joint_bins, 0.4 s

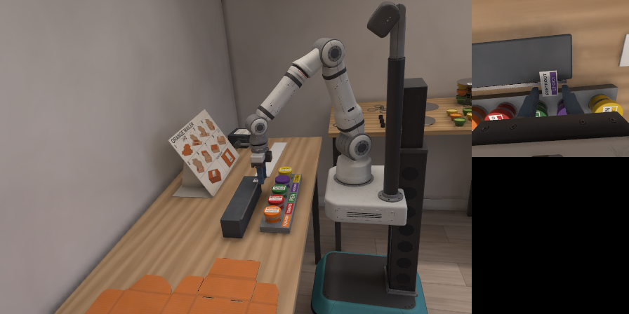R joints -35 10 121 0 49 34, 399 233 85, 0 0 -100, 2 -100 0, 40. Torso joints 413. Base. Camera 47 1439 730, 32 -86 -39, -95 -29 -13

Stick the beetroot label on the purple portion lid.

128 128 128 128 128 128 58 128 128 128 128
